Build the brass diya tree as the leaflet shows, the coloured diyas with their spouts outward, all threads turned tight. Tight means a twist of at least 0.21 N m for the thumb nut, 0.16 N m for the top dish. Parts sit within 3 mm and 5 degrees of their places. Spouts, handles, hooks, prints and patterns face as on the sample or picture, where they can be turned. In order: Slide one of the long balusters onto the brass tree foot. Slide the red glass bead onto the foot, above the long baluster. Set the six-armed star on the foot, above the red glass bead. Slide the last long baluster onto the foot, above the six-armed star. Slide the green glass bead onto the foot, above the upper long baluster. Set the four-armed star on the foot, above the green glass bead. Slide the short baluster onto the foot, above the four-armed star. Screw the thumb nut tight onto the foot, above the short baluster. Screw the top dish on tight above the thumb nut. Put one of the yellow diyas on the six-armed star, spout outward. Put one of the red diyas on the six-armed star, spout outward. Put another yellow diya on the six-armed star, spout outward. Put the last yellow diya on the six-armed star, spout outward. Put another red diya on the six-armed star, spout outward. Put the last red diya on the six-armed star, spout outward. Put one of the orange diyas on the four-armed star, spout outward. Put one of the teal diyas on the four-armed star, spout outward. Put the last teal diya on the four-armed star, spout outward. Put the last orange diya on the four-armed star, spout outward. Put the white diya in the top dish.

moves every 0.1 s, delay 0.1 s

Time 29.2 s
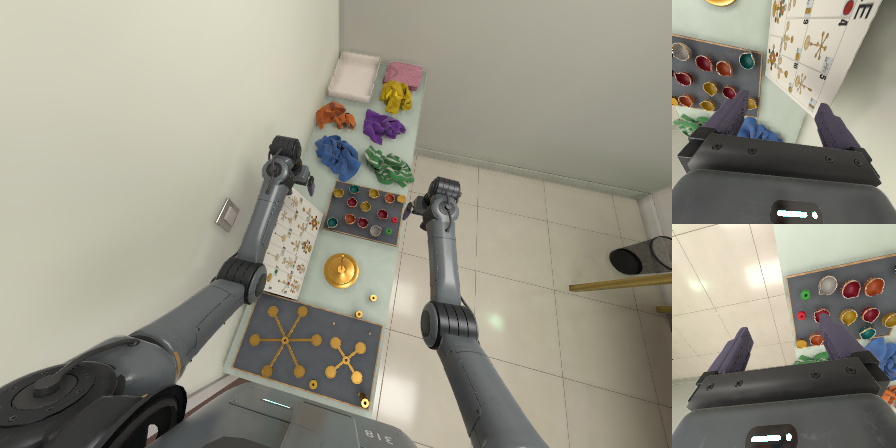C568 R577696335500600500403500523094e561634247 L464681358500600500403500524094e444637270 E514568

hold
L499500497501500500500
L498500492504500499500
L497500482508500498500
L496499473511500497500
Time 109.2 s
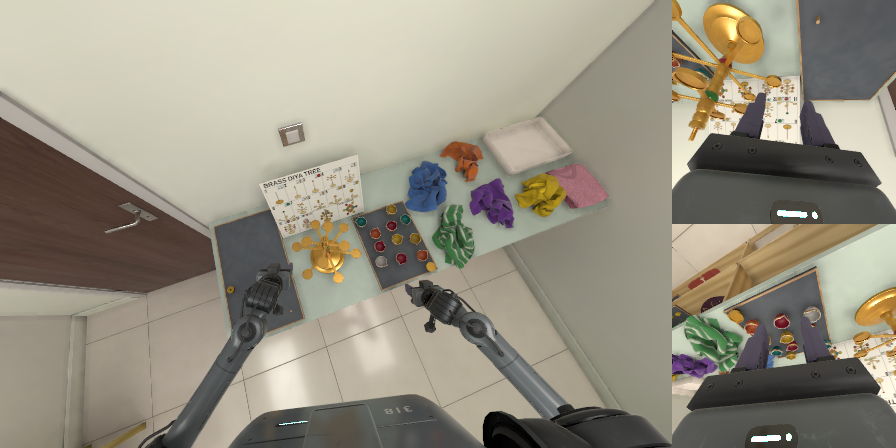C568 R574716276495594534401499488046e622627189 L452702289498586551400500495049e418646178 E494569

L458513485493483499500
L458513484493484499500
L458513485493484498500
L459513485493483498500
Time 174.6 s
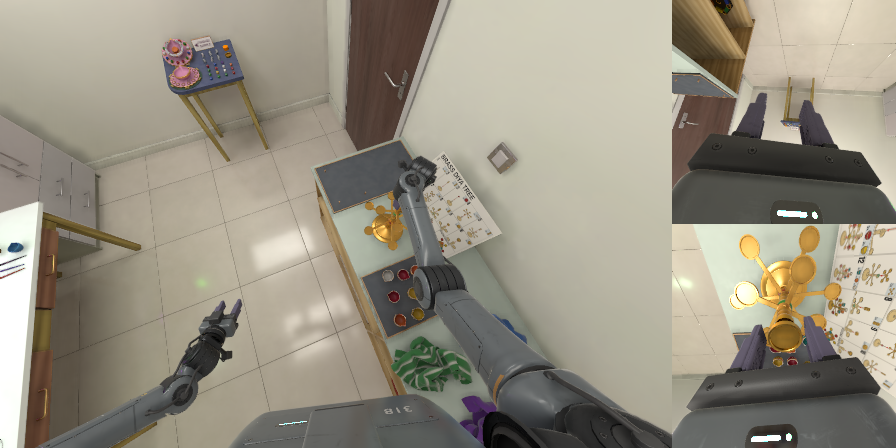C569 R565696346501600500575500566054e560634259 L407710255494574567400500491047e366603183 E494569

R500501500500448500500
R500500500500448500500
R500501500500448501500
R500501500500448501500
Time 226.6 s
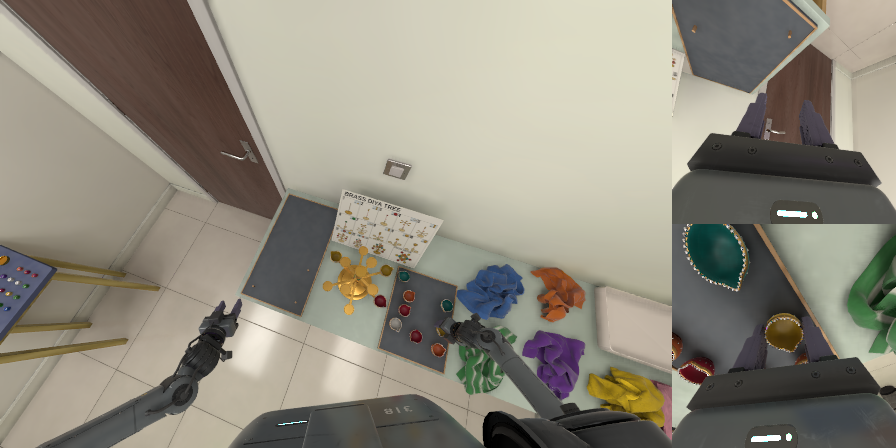C569 R612758232500600500572500430049e614626188 L406707257493574567400500490047e366599185 E494569

R500483500
R498471500
R493462500500499500500
R477464499500498500500
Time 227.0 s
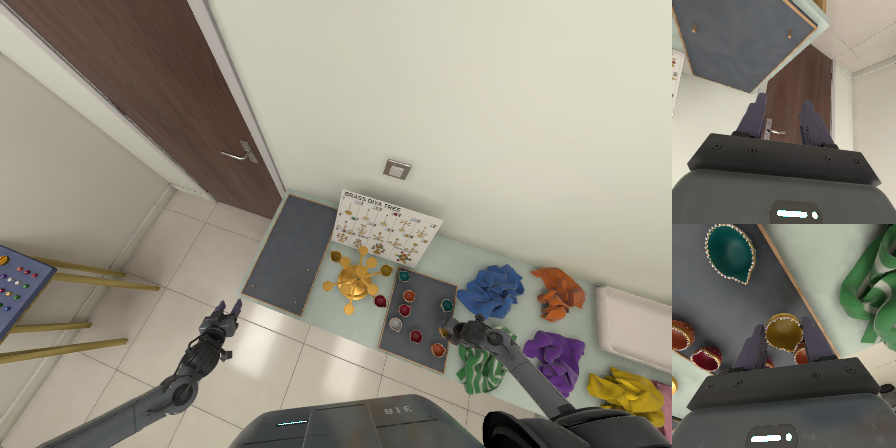C569 R610746232500600500572500431049e619618183 L406707257494574567400500490047e366599185 E494569

R461472498500497500500
R450482498500496500500e493500487
R448489498500496500500e487507490
R446492499500496500500e486510494
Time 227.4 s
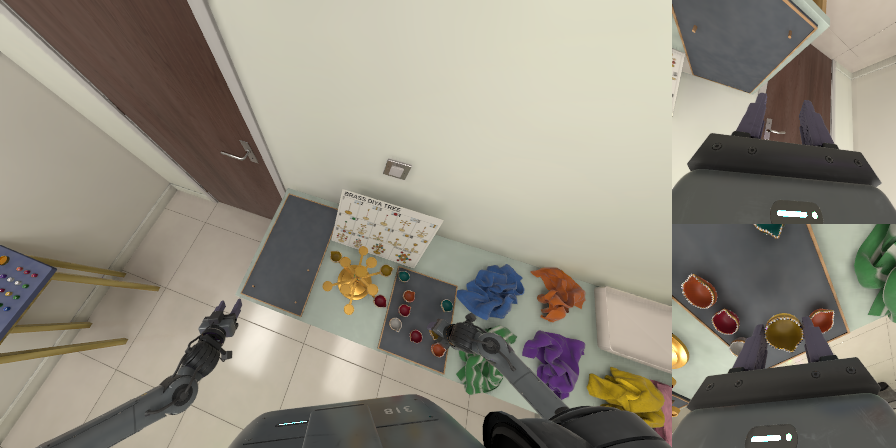C569 R591737231501600500576499435049e618616177 L406707257493574567400500490047e366599185 E494569

R447491501500496500500e486511498
R447491504500496501500e485513501
R447491506500496501500e484515504
R448491508500496500500e483517507
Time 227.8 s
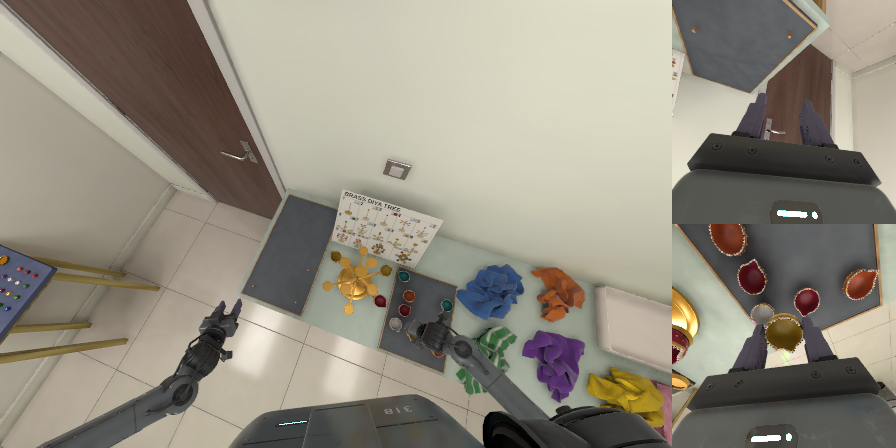C569 R570733232500600500579500439049e613621177 L406707257493574567400500490047e366600185 E494569

R448491510500496500500e482519510
R449491513500496500500e481520514
R450490515500496500500
R450491517500496500500
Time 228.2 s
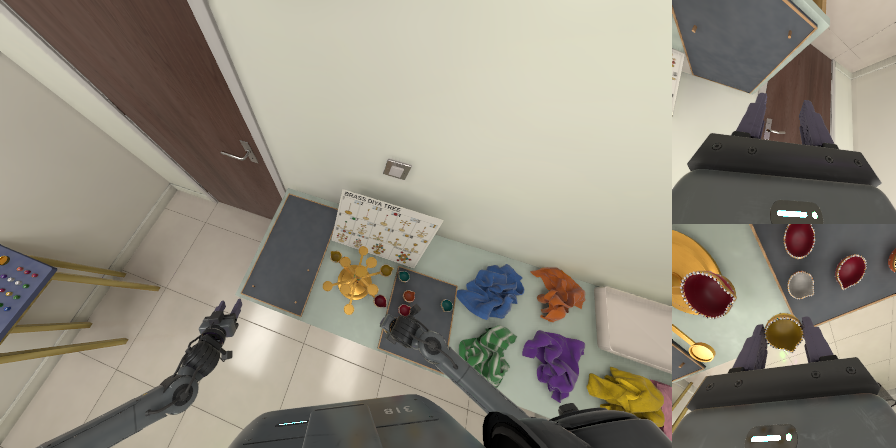C569 R544729238500600500583500445049e603631184 L406707257493574567400500490047e366600185 E494569

R451491519500496501500
R452491521500496501500
R453492521500496500500
R456498521500497500500
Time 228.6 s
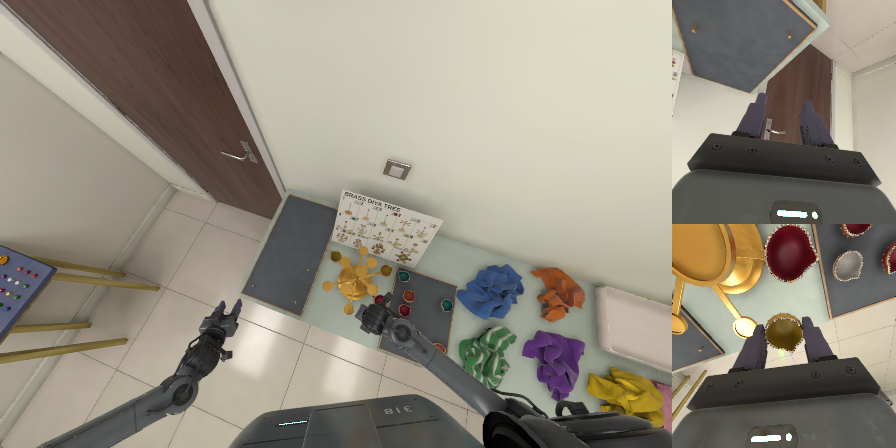C569 R525725246500600500586500450049e594638192 L406707257493574567400500490047e366600185 E494569

R463505518500497500500
R478511510
R492514503
R500509500
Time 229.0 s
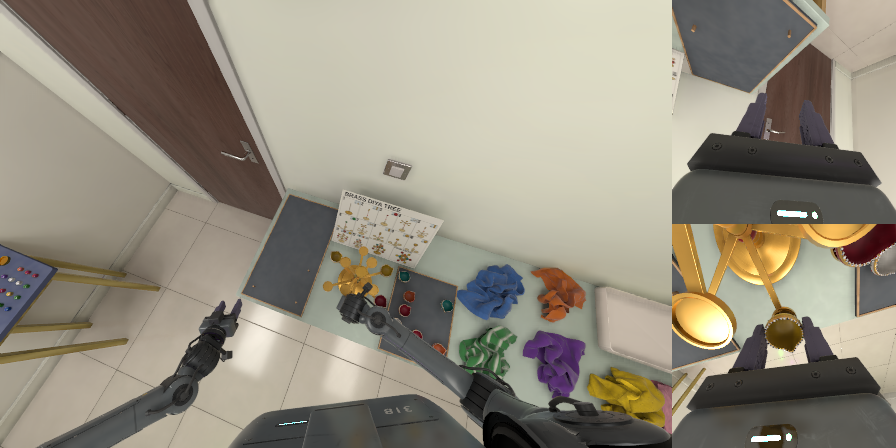C569 R512729252500600500588500453049e582644204 L406707257493574567400500490047e366600185 E494569

hold
R500500500
hold
R501501500
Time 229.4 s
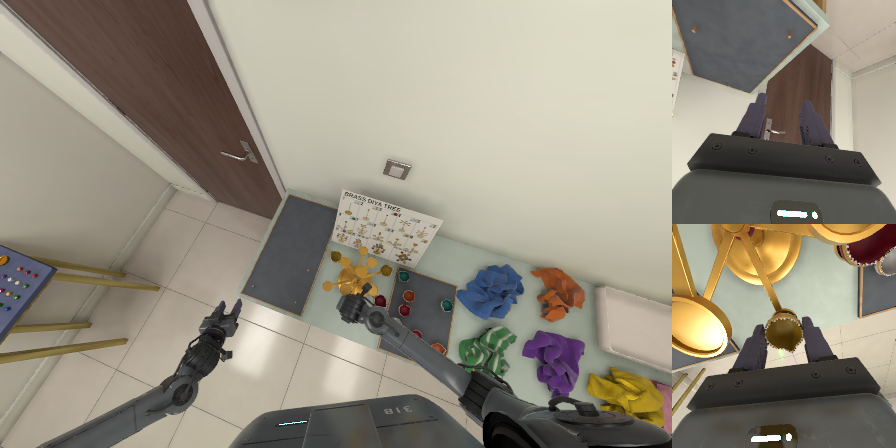C569 R512730252500600500588500453049e582644204 L406707257493574567400500490047e366600185 E494569

R501504500
R501506499500499500513
R500504499
hold
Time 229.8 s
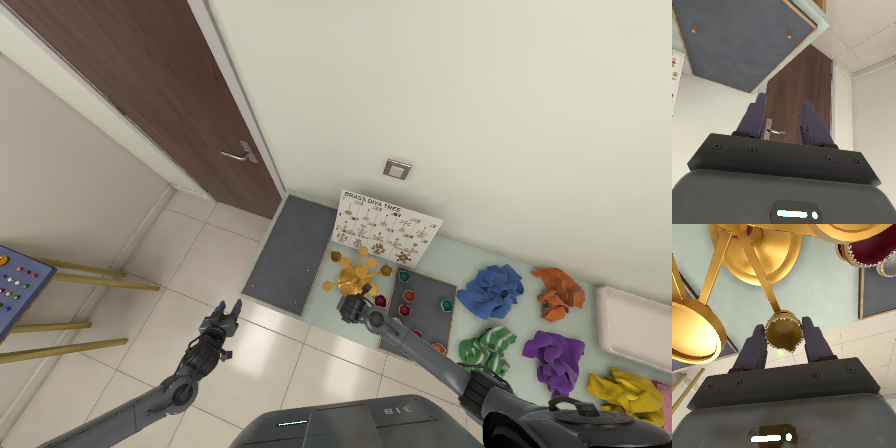C569 R512731252500600500588500453049e582644204 L406707257493574567400500490047e366600185 E494569

hold
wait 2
R500499500
R500493500
R501485499
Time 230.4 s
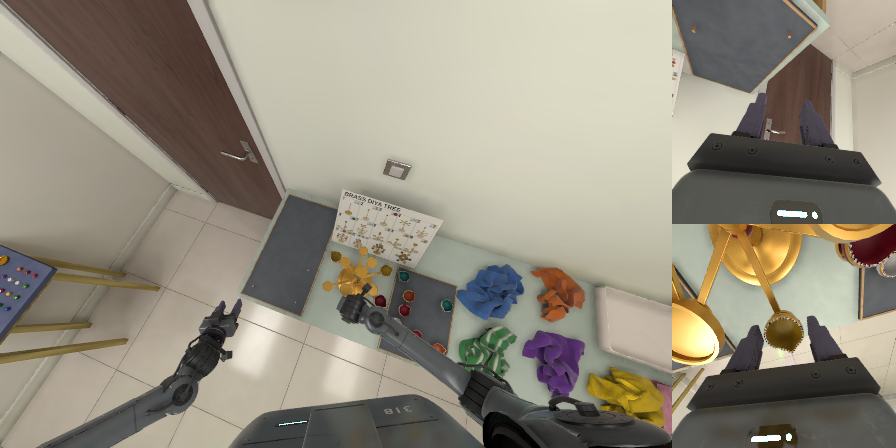C569 R512731252500600500588500453062e582644204 L406707257493574567400500490047e366600185 E494569

R505474496500501500500
R511468491500502500500
R525477481500503500500
R538491474500504500500
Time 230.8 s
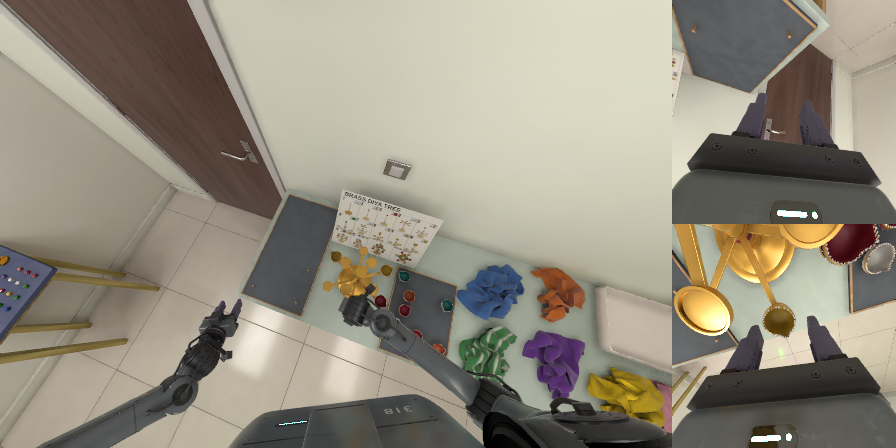C569 R514721250500600500588500452062e586642199 L406707257493574567400500490047e366600185 E494569

R546503475500505499500e531480470
R547510482500506499500e524480470
R547516490500506500500e517483474
R549521498500506500500e510487479
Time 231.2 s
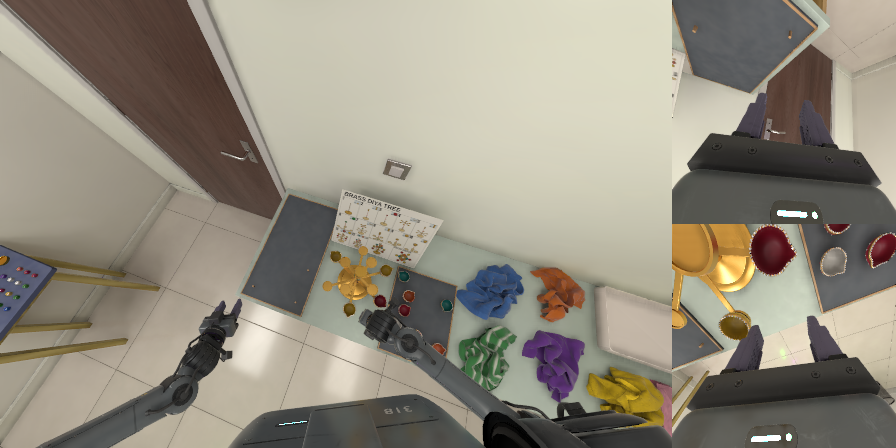C569 R535722239500600500583500445062e600632184 L406707257494574567400500490047e366600185 E494569

R547524504500505500500
R544526507500505500500
R542528512500505500500
R541529516500505500500
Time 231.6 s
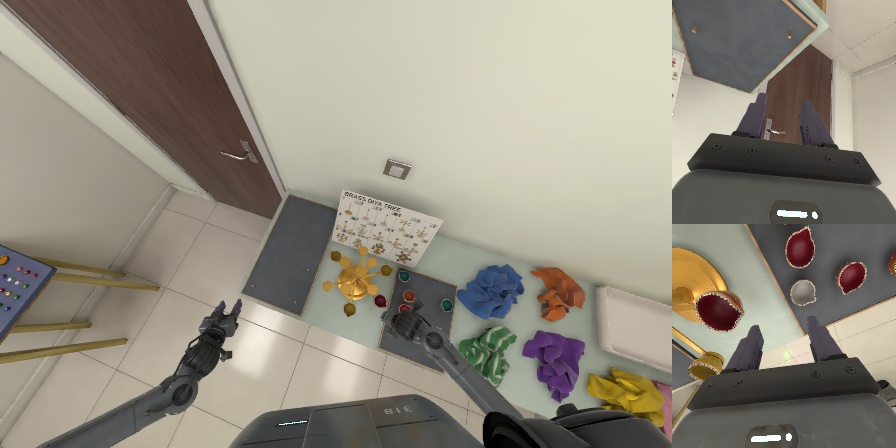C569 R554731241500600500579500439062e601630180 L406707257493574567400500490047e366599185 E494569

R536528519500504500500e495508513
R529525518500504500500
R519519514
R512511509500501499500
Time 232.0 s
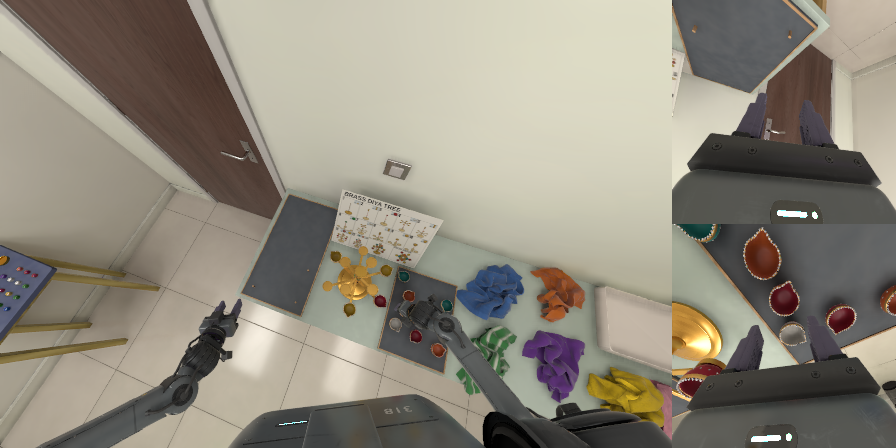C569 R570744248500600500575500433062e599633185 L406707257493574567400500490047e366600185 E494569

R507505505
R502502502
R501501500
hold
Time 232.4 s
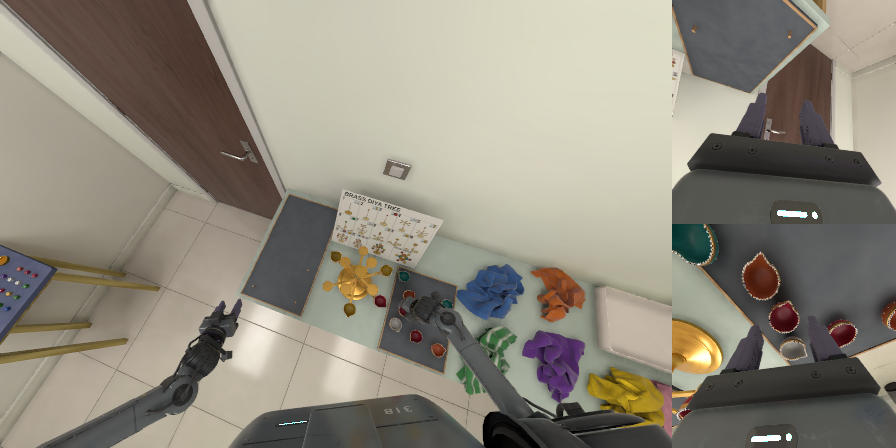C569 R573747251500600500574500433062e599635188 L406707257493574567400500490047e366600185 E494569

hold
hold
R499505500
R499511500
R499518500
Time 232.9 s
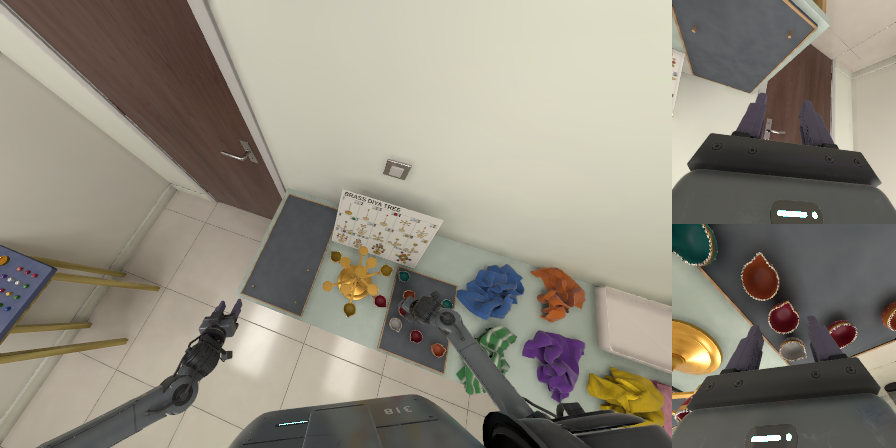C569 R573748251501600500574499433062e599635188 L406707257493574567400500490047e366600185 E494569

R500522500
R500519500
R500513500
R500507500
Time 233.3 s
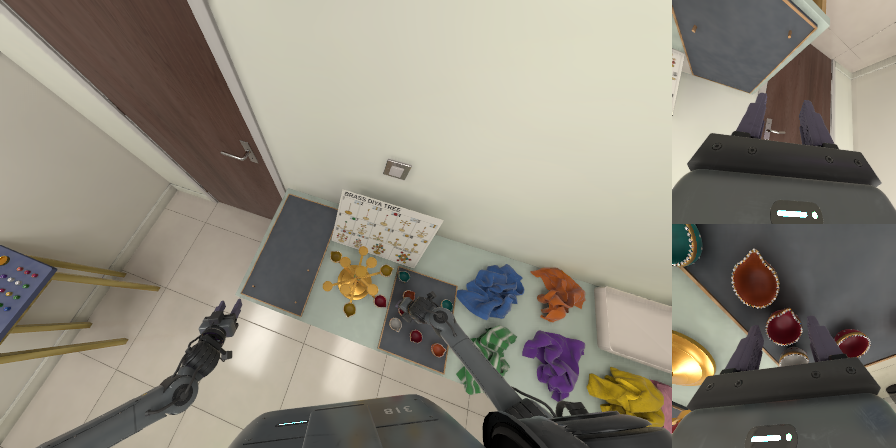C569 R573757251501600500574499433062e596637194 L406707257493574567400500490047e366600185 E494569

hold
hold
R500500500500500501460
R500500500500500501460
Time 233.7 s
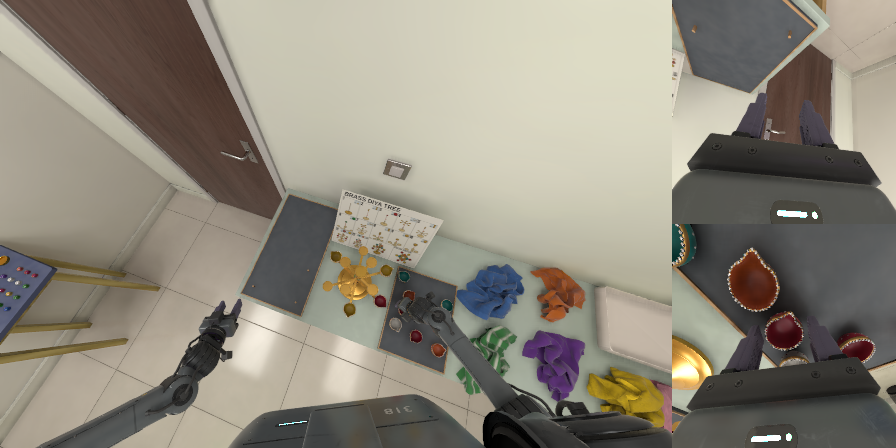C569 R573758251500600500574500433062e596638194 L406707257493574567400500490047e366600185 E494569

R500500500500500500460
R500500500500500500460
R500500500500500500490
R500500500500500500490
R500500500500500500490
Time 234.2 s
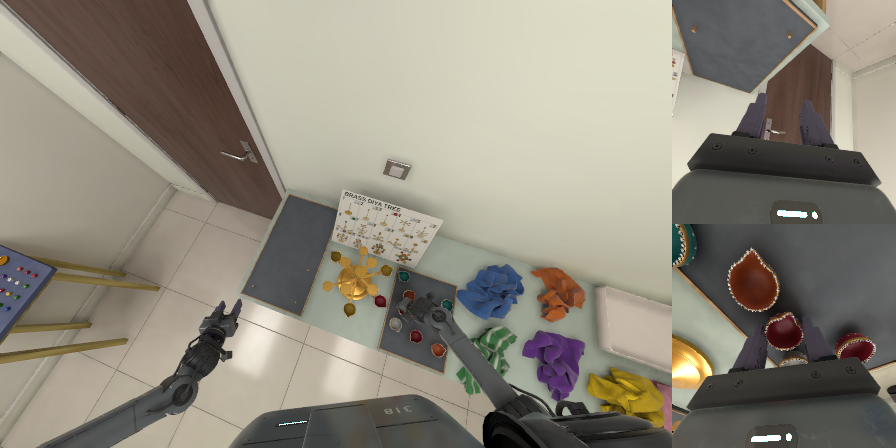C569 R573758251500600500574500433049e596638194 L406707257493574567400500490047e366600185 E494569

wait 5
R500493500
R500484500e503496489
R500473500e506493484
R499463504500499500500e508491483
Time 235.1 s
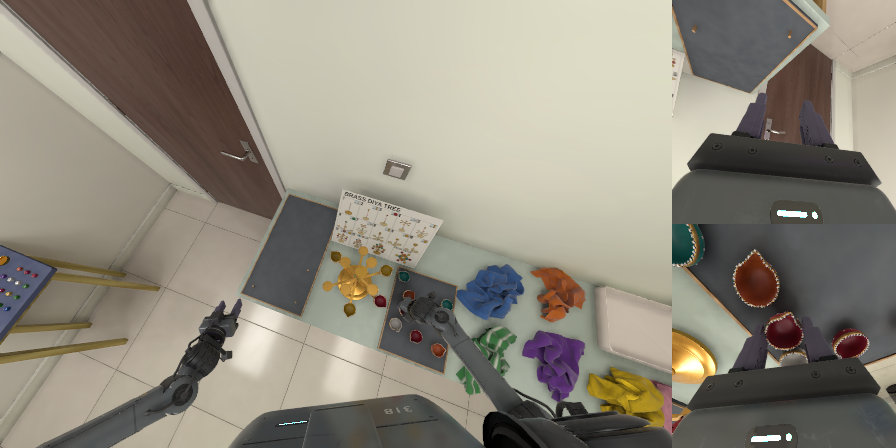C569 R573751251500600500574500433049e598636190 L406707257493574567400500490047e366600185 E494569

R497458514500496500500e506494491
R495458524500492500500e500500501
R493462533500490500500e493507512
R491467538500488500500e486513521
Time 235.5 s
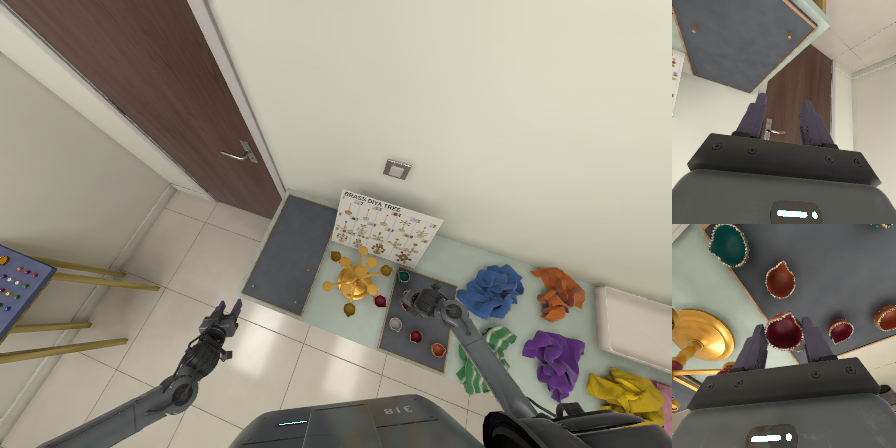C569 R571735258500600500579500439049e599634188 L406707257493574567400500490047e366600185 E494569

R488470542500487500500e480516528
R486472542500486500500e474517533
R484474542500486500500
R482476541499486500500
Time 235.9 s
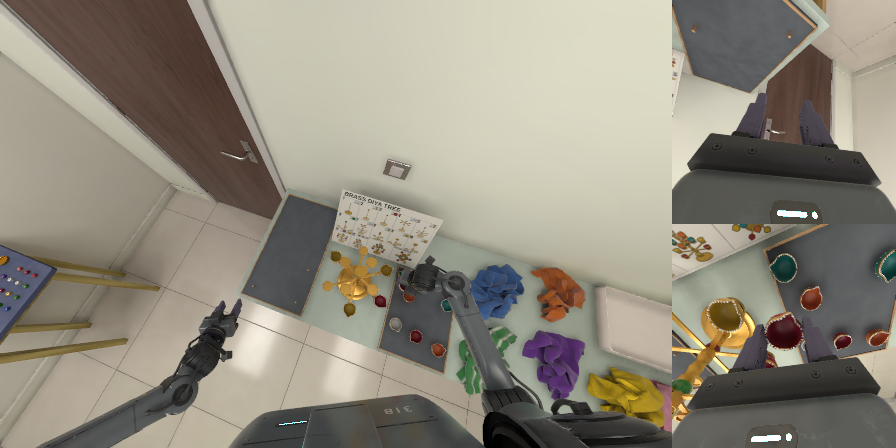C569 R565720279500600501591501459049e588642203 L406707257493574567400500490047e366600185 E494569

R480479542499485499500e456512540
R476481542500484499500e452508535
R473484540500484500500e460504533
R472487540500483500500e474499533
